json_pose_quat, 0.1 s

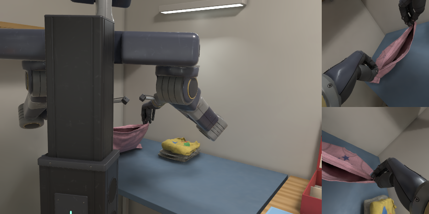R 617 -15 188, 18 15 -97, 75 61 23, 0, tips 12 50 120, 21 52 124, 2 57 126, -13 49 122, -27 51 109. L 440 144 189, 22 8 -97, -91 -33 -24, 0, tips 16 -50 119, 17 -58 125, 4 -54 123, -12 -53 122, -27 -54 110. Base. Camera -725 -276 484, 98 14 -16, 14 -99 4
{"right": {"position": [0.617, -0.015, 0.188], "rotation": [0.050, 0.426, 0.897, 0.106], "gripper": 0.000, "thumb": [0.012, 0.050, 0.120], "index": [0.021, 0.052, 0.124], "middle": [0.002, 0.057, 0.126], "ring": [-0.013, 0.049, 0.122], "little": [-0.027, 0.051, 0.109]}, "left": {"position": [0.440, 0.144, 0.189], "rotation": [0.098, -0.814, 0.568, -0.068], "gripper": 0.000, "thumb": [0.016, -0.050, 0.119], "index": [0.017, -0.058, 0.125], "middle": [0.004, -0.054, 0.123], "ring": [-0.012, -0.053, 0.122], "little": [-0.027, -0.054, 0.110]}, "base": [0.000, 0.000, 0.000]}

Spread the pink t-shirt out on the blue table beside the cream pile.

{"right": {"position": [0.603, -0.021, 0.208], "rotation": [0.059, 0.449, 0.884, 0.119], "thumb": [0.019, 0.072, 0.107], "index": [0.020, 0.037, 0.117], "middle": [0.004, 0.045, 0.120], "ring": [-0.013, 0.048, 0.122]}, "left": {"position": [0.437, 0.149, 0.208], "rotation": [0.111, -0.794, 0.592, -0.080], "thumb": [0.019, -0.069, 0.108], "index": [0.019, -0.039, 0.117], "middle": [0.004, -0.049, 0.121], "ring": [-0.012, -0.054, 0.122]}}
